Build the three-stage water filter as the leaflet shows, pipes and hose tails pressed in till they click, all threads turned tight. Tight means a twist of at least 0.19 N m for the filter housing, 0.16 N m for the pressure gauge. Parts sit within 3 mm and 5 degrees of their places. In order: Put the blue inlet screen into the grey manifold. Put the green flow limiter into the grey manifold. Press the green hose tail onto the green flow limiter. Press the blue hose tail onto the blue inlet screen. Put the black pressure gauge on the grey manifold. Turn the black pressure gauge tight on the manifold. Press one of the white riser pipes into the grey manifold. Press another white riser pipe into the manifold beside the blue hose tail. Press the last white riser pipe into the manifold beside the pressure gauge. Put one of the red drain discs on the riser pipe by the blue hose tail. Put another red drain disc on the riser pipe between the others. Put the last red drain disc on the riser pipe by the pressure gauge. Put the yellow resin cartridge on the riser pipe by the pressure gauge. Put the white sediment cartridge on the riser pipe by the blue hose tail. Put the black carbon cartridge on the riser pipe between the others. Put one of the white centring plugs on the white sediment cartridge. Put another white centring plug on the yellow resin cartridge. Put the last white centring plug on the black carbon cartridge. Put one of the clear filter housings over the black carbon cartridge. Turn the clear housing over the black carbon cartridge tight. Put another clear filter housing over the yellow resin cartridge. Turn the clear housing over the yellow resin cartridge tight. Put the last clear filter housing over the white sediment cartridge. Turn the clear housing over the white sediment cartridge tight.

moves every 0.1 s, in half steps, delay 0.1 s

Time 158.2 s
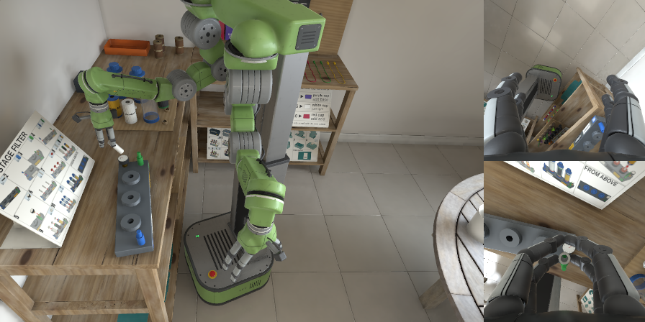C543 R391696469493600493450502587000t519494646i518507646m482516646r482484646e456653513 L524686353500600500419500442126t518574647i518426647m482426647r482574647e516651424

R559518413478484523500
R559518413479484527500
R559518415479484528500
R554518422481486528500
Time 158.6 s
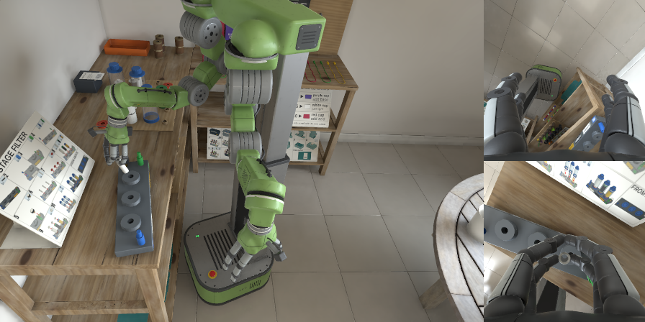C543 R403699449477595477439505579000t519494646i518507646m482516646r482484646e466661517 L524686353500600500419500442126t518574647i518426647m482426647r482574647e516651424

R549520430485488526500
R540520443486490522500
R530518458490492517500
R519516474493496513500
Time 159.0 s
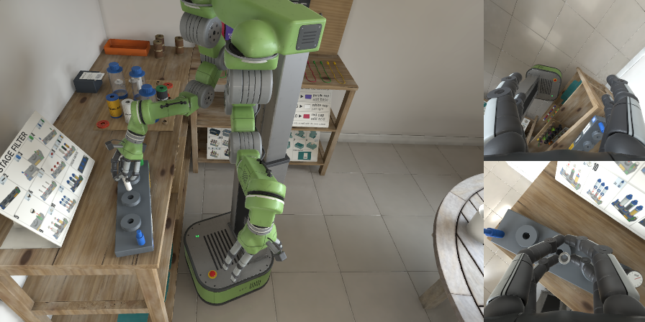C543 R412703434463587466433501574000t519494646i518507646m482516646r482484646e472666521 L524686353500600500419500442126t518574647i518426647m482426647r482574647e516651424

R511514487495498507500
R506510495496498502500
R502508500
R500506502
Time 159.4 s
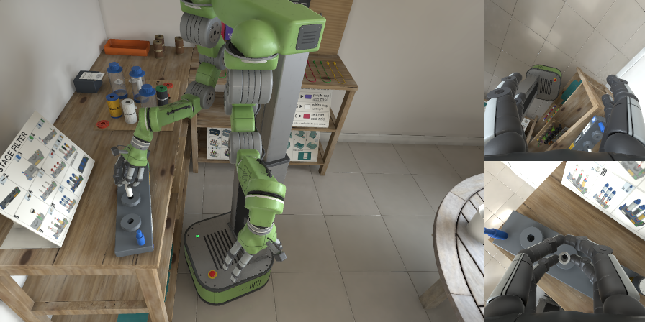C543 R414706431460584463431500573000t519494646i518507646m482516646r482484646e473668522 L524686353500600500419500442126t518574647i518426647m482426647r482574647e516651424

R500504502
hold
R500502502
R500502504
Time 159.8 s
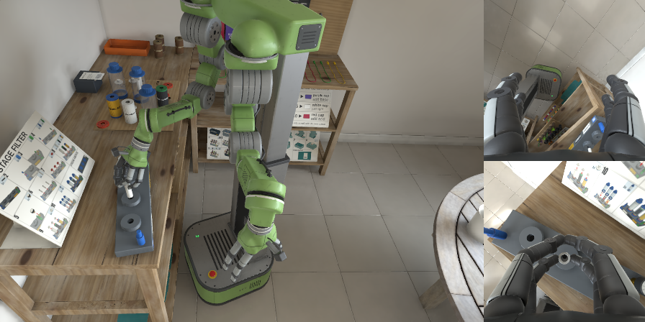C543 R414707431460584463431500573000t519494646i518507646m482516646r482484646e473668522 L524686353500600500419500442126t518574647i518426647m482426647r482574647e516651424

hold
R502500502
hold
R500500502
hold
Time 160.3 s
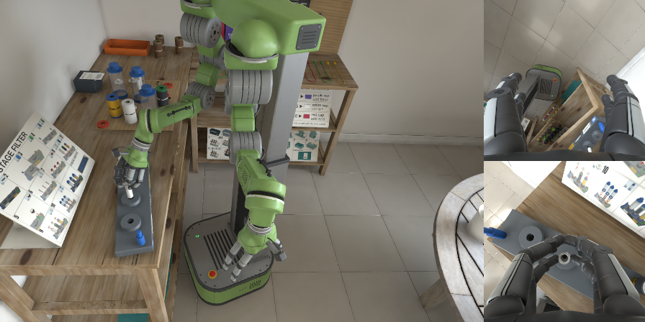C543 R414707431460584463431500573000t519494646i518507646m482516646r482484646e473668522 L524686353500600500419500442126t518574647i518426647m482426647r482574647e516651424

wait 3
R500500504
R499500506
hold
hold
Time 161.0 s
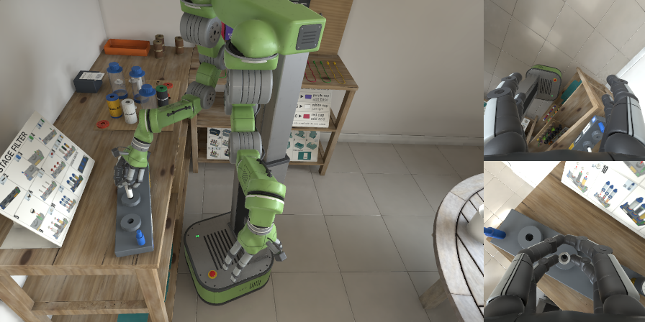C543 R414707432460584463431500573000t519494646i518507646m482516646r482484646e473668523 L524686353500600500419500442126t518574647i518426647m482426647r482574647e516651424

hold
R500504504
R499510506
R499512506
R500512504
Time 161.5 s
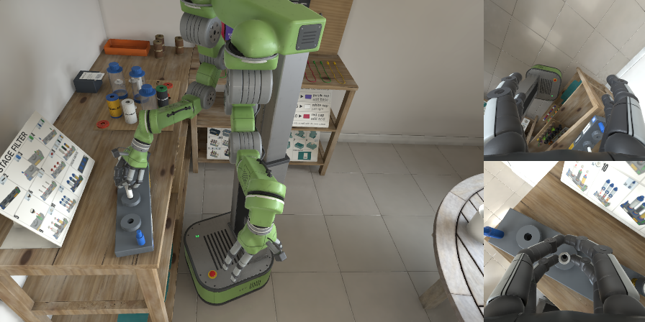C543 R414709432460584463431500573000t519494646i518507646m482516646r482484646e474669523 L524686353500600500419500442126t518574647i518426647m482426647r482574647e516651424

R502514502
R502516502
R500516502
R500510502
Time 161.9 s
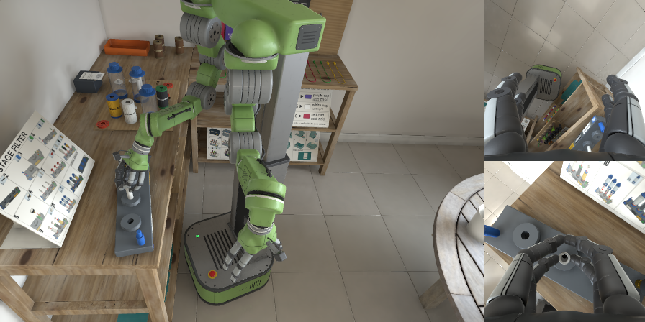C543 R414713432460584463431500573000t519494646i518507646m482516646r482484646e474670524 L524686353500600500419500442126t518574647i518426647m482426647r482574647e516651424

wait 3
R500500502
Rt500501499i500498499m500496499r500504499
Rt500495500i500504500m500499499r500501499
Rt500489501i500510501m500502500r500498500
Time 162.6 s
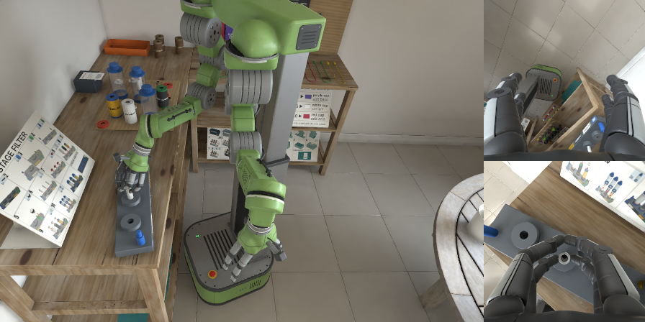C543 R414713432460584463431500573000t519494646i518507646m482516646r482484646e474670524 L524686353500600500419500442126t518574647i518426647m482426647r482574647e516651424

Rt500488501i500512501m500503500r500497500
Rm500503501r500497501
Rm500502500
Rm500501500r500499500
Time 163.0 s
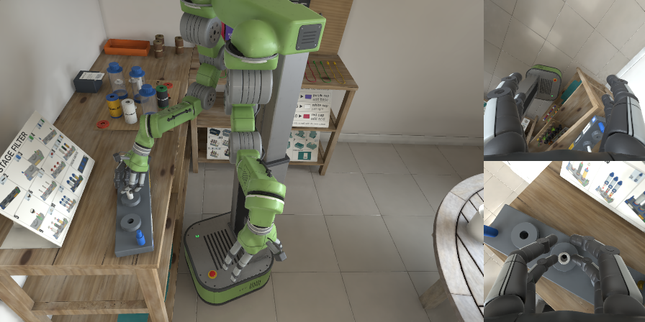C543 R414713432460584463431500573020t519482647i518518646m482518646r482481646e474670524 L524686353500600500419500442126t518574647i518426647m482426647r482574647e516651424

hold
R502492502
R502482504
R502476504t500502499i500497499m500498499r500502499
R500474502t500507498i500490497m500491497r500509497
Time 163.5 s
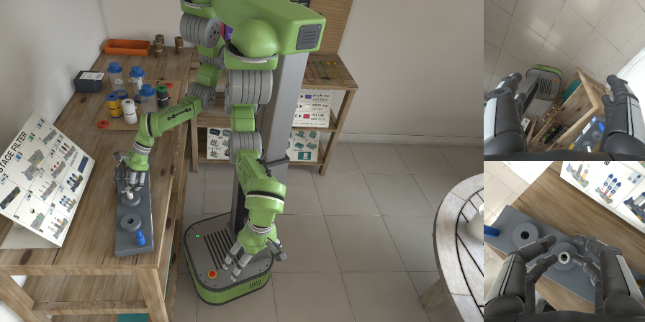C543 R414711432460584463431500573023t519481647i518520647m482519646r482480646e474669524 L524686353500600500419500442126t518574647i518426647m482426647r482574647e516651424

R500482502t500502500i500498500m500498500r500502500
R500492502t500506499i500492498m500492498r500508498
Rt500497501i500504502m500503502r500497502
R500498502
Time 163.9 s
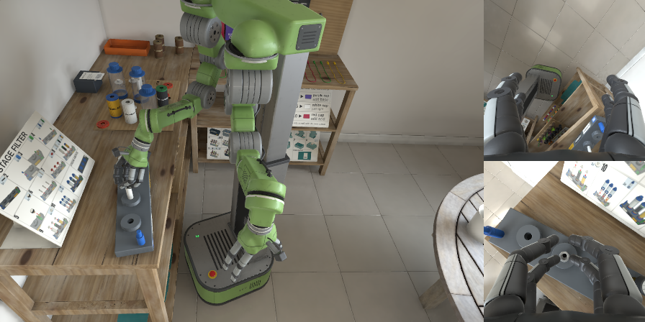C543 R414708432460584463431500573013t519485646i518514645m482514645r482485645e474669523 L524686353500600500419500442126t518574647i518426647m482426647r482574647e516651424

Rt500503501i500499502m500499502r500501502
Rt500504500
Rt500505500i500494500m500495500r500505500
Rt500505500i500494500m500494500r500506500
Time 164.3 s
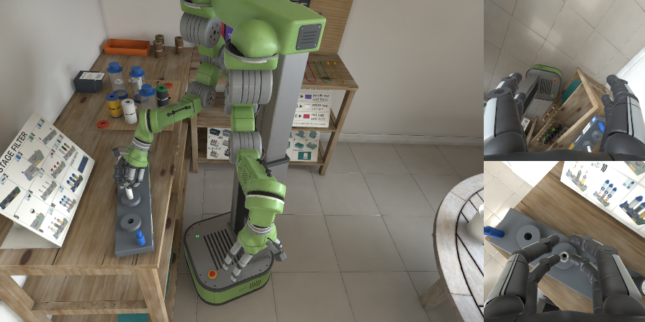C543 R414708432460584463431500573011t519487647i518514647m482514647r482486647e474668523 L524686353500600500419500442126t518574647i518426647m482426647r482574647e516651424

Ri500494500m500494500r500506500
Rt500505500i500494500m500494500r500506500
Ri500497499m500497499r500503499
Rt500505498i500492497m500493497r500507497
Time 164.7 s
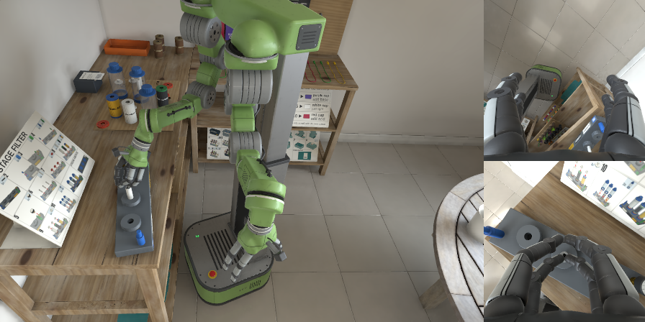C543 R414708432460584463431500573000t519492647i518507647m482507647r482492647e474668523 L524686353500600500419500442126t518574647i518426647m482426647r482574647e516651424

R500502502t500510496i500485493m500485493r500515493
R500508502t500510495
R500512500t500503499i500494498m500495498r500505498
R500514502i500495498
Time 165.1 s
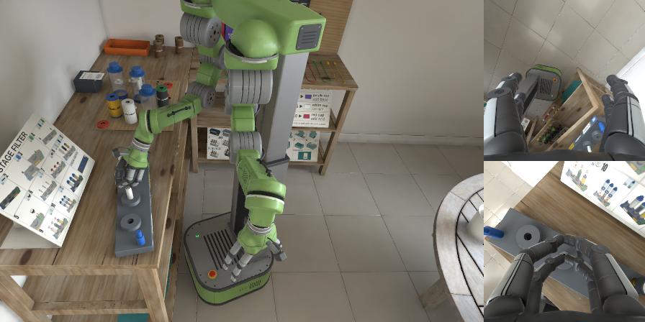C543 R414708432460584462431500573000t519494646i518506647m482505646r482494646e474669523 L524686353500600500419500442126t518574647i518426647m482426647r482574647e516651424

R500520502m500496498r500504498
R498524502t500502498
R498526504i500495497
R498526504m500497499r500503499
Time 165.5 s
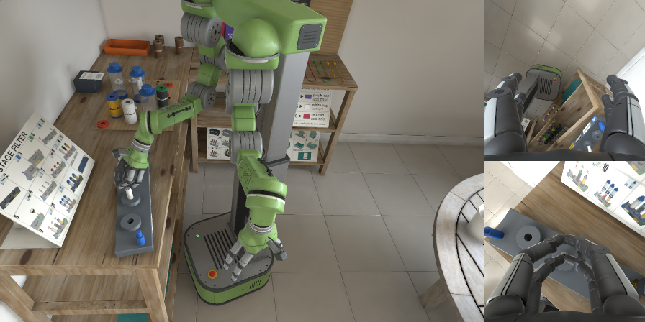C543 R414709432460583462431500573000t519493646i518506647m482506645r482494645e473669523 L525686353500600500419500442126t518574647i518426647m482426647r482574647e516651424

R498522504
R500514504i500496498
R500506504
R500498504
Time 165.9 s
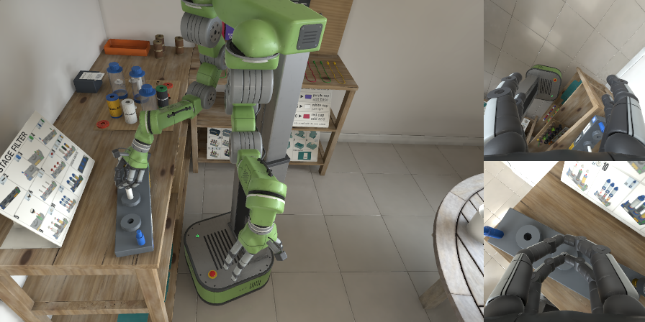C543 R414709432460584462431500573000t519493646i518506646m482506645r482494645e473669523 L525686353500600500419500442126t518574647i518426647m482426647r482574647e516651424

R500496504t500501499i500498499m500499500r500501500
Rt500495500i500505500m500506500r500494500
Rt500488501i500513501m500514501r500486501
Rt500487501i500515501m500515501r500485501
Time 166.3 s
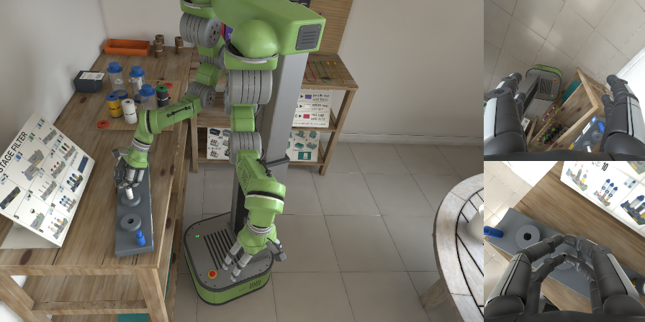C543 R414709432460584463431500573002t519490646i518508646m482509646r482491646e474669523 L524686353500600500419500442126t518574647i518426647m482426647r482574647e516651424

Rm500510501
Rr500496500
Ri500502500
hold
R500504502t500501500i500499499
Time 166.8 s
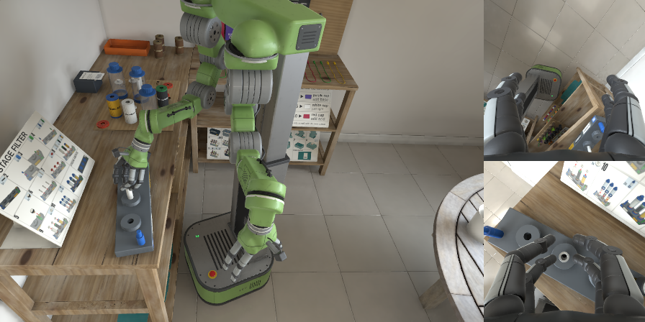C543 R414709432460584463431500573026t519479647i518521647m482521647r482479646e474669523 L524686353500600500419500442126t518574647i518426647m482426647r482574647e516651424

R500512502m500499500r500501500
R500520502
R500526502
R502524502t500502500i500498500m500498500r500502500
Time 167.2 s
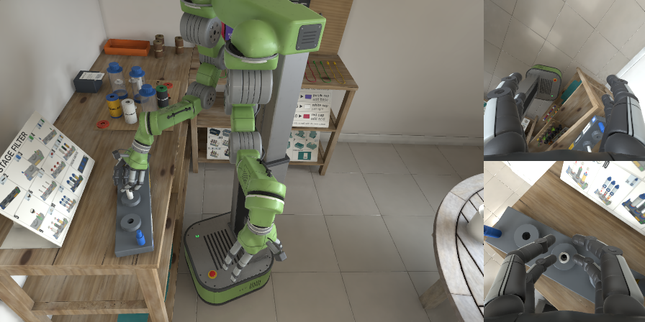C543 R414712432460584463431500573024t519480647i518520646m482521647r482479646e474670524 L524686353500600500419500442126t518574647i518426647m482426647r482574647e516651424

R502516502t500507498i500491498m500491497r500508498
R500510502t500503499i500497499m500496499r500503499
Rt500499500i500501500m500501500r500500501
Ri500504501m500503501r500498501
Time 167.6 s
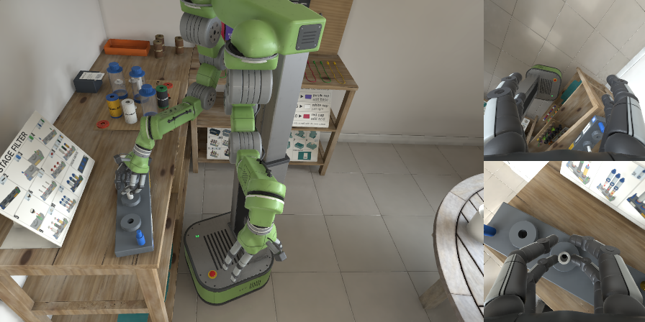C543 R414715432460584463431500573014t519485646i518515645m482516645r482483646e474670524 L524686353500600500419500442126t518574647i518426647m482426647r482574647e516651424

Rt500501501i500500501r500498501
Rt500504501i500497501
hold
Rt500505500i500495500
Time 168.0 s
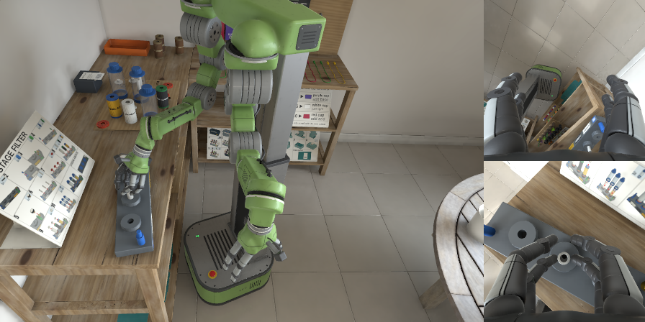C543 R414715432460584463431500573017t519484647i518517646m482518646r482481647e474670524 L524686353500600500419500442126t518574647i518426647m482426647r482574647e516651424

Rt500506500i500495500
Rt500506500i500495500
Rt500506500i500495500
Rt500505500i500495500
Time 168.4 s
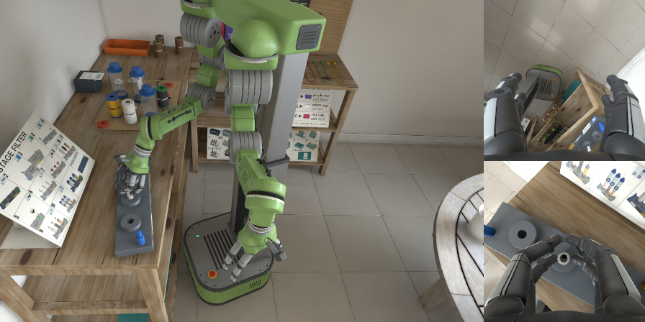C543 R414715432460584463431500573003t519492647i518511647m482519646r482481647e474670524 L524686353500600500419500442126t518574647i518426647m482426647r482574647e516651424

Ri500495500
Rt499503499i500497499m500498500r500504499
Rt499508496i500490495m500490497r500511496
R500494502t500502499i500496499m500496500r500505500
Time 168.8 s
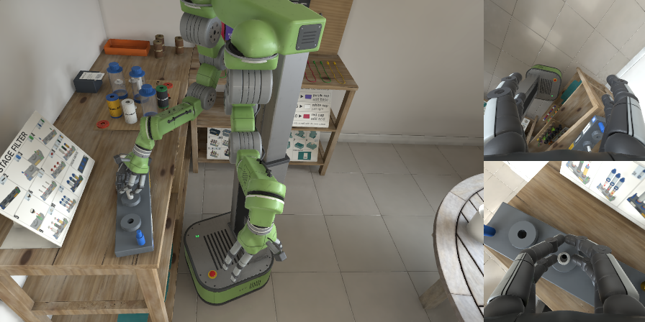C543 R414715432460584463431500573000t518495647i518508647m482518646r482482646e474670524 L524686353500600500419500442126t518574647i518426647m482426647r482574647e516651424

R500488502m500500501r500499501
R500486502t500504498i500495498m500497499r500504499
R502490504i500494497
Rt500505498i500493497m500496498r500506498
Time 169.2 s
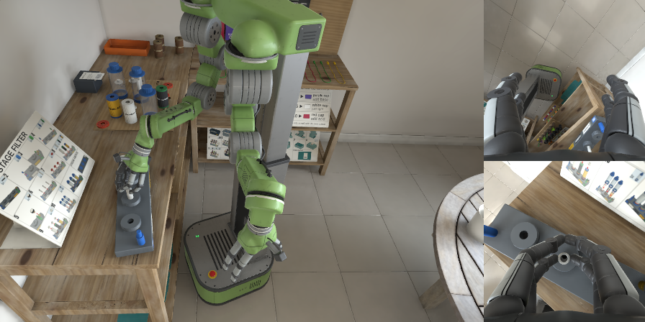C543 R414714432460584463431500573000t518495647i518507647m482516646r482483647e474670524 L524686353500600500419500442126t518574647i518426647m482426647r482574647e516651424

R500496502m500496499
Ri500494498
hold
Rt500504498i500495498r500505498
Rt500499499i500499498m500498499r500503498
Rt500490500i500507500m500502500r500499500
Rt500485500i500513500m500504500r500497500
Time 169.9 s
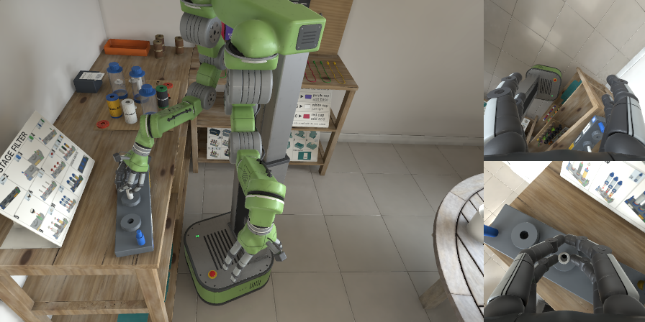C543 R414713432460584463431500573000t519492646i518509646m482516646r482483647e474670524 L524686353500600500419500442126t518574647i518426647m482426647r482574647e516651424

Rt500487500m500504500r500497500
hold
hold
Ri500501500
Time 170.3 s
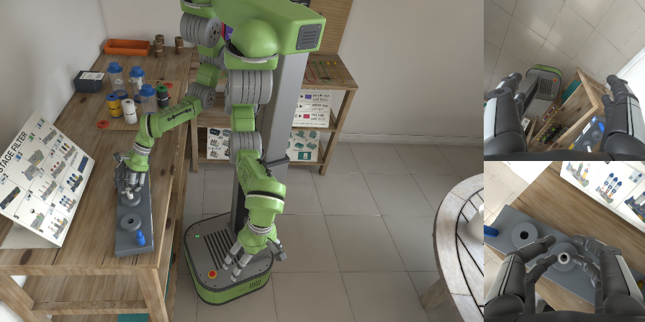C543 R414713432460584463431500573025t519479646i518520647m482520646r482480647e474670524 L524686353500600500419500442126t518574647i518426647m482426647r482574647e516651424

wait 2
R500488502
R498476504500502500500t500498500i500503500m500503500r500497500
R488470515502506496500
R471470529505510489500t500498500
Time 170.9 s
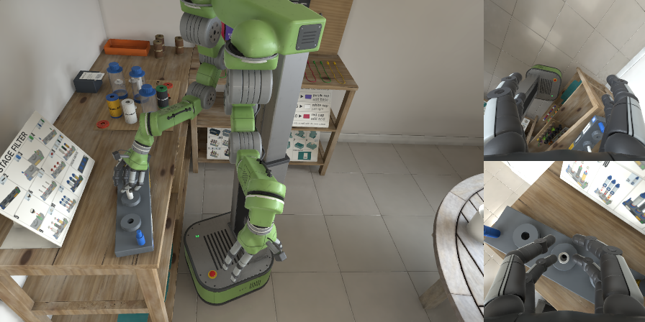C543 R413710433460584463432500573027t519478646i518522647m482521646r482479647e474668523 L524686353500600500419500442126t518574647i518426647m482426647r482574647e516651424

R449474548508516483500
R435480564510522479500
R428486572511524477500
R428488574512524479500
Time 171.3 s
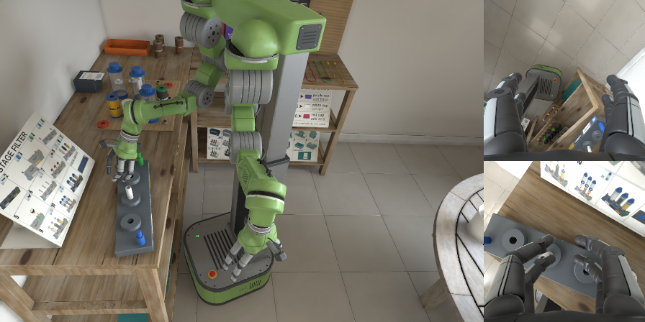C543 R403705442466590471441503581030t519477646i518523647m482523646r482477647e471666520 L524686353500600500419500442126t518574647i518426647m482426647r482574647e516651424

R430488580512522481500
R433490584512522481500
R437490585512520483500e450482483
R439490587512518485500e451482489
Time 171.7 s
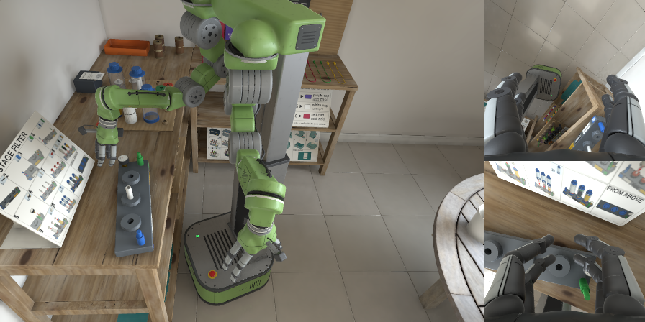C543 R388703459478596484456505590030t519477646i518523647m482523646r482477647e462661515 L524686353500600500419500442126t518574647i518426647m482426647r482574647e516651424

R443490589512516485500e451480495
R448492592513514487500
R454492594511512487500
R459488597509510489500
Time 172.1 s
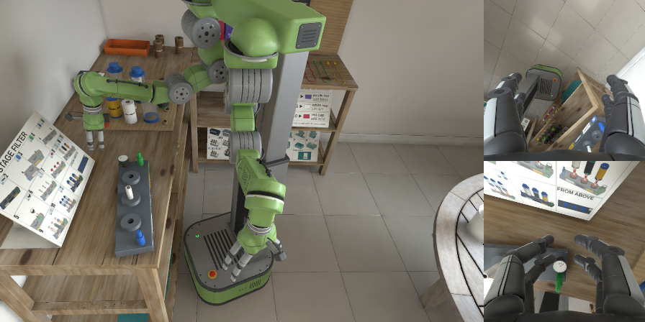C543 R374702481489599496469501595030t519477646i518523647m482523646r482477647e449655514 L524686353500600500419500442126t518574647i518426647m482426647r482574647e516651424

R463486599507510491500
R465486601507512491500
R469486600507512493500
R475486601506512495500e470490523
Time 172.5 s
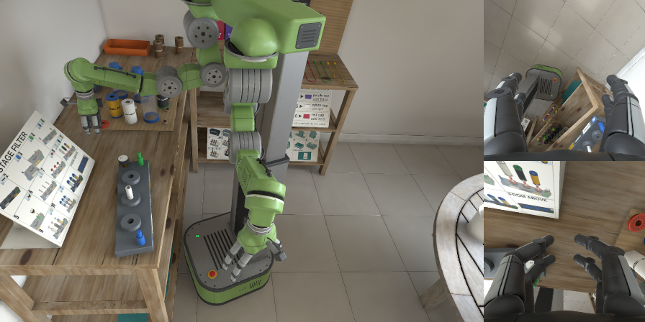C543 R366699500497600500476499597030t519477646i518523647m482523646r482477647e442652517 L524686353500600500419500442126t518574647i518426647m482426647r482574647e516651424

R479484603506512497500e475494527
R483480602506514499500e477490529
R487478602504518500500e483488530
R491478604504520502500e485490532
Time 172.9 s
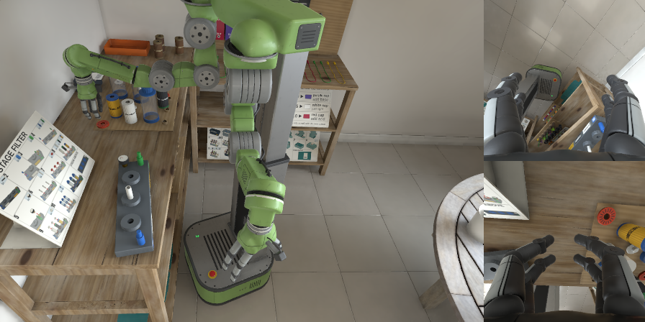C543 R361695525500600504487496599030t519477646i518523647m482523646r482477647e436648525 L524686353500600500419500442126t518574647i518426647m482426647r482574647e516651424

R495478603504522504500e491494531
R499478603505524506500e494494533
R501476602505526508500e500494532
R503476602505528509500e500496534
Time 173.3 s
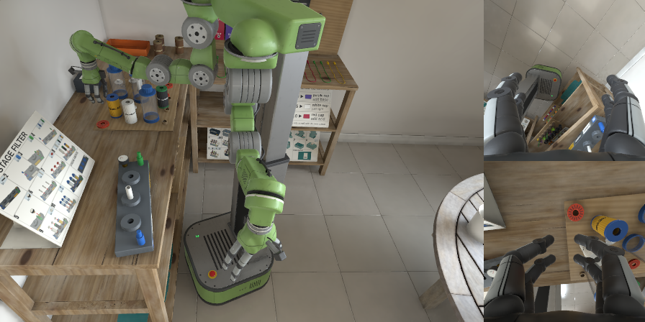C543 R359691548498600506504494600030t519477646i518523647m482523646r482477647e434647532 L524686353500600500419500442126t518574647i518426647m482426647r482574647e516651424

R505476602505528511500e500498534
R508478604503528512500e500500536
R510478604503528512500e500500536 Le500498500
R512480603503528512500e500500538
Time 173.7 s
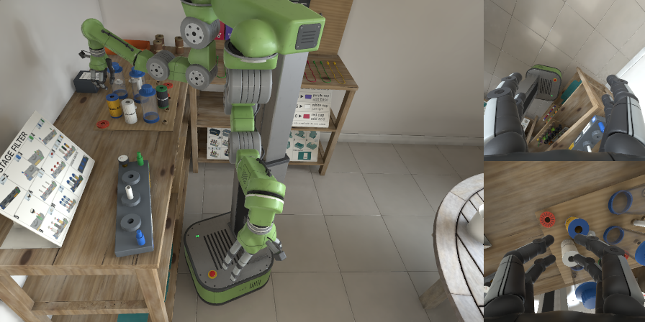C543 R359687568493599509524493597030t519477646i518523647m482523646r482477647e434646538 L524686353500600500419500442126t518574647i518426647m482426647r482574647e516651424

R514486603503528512500
R516490603505528511500
R516492603506526513500
R518496603506526513500
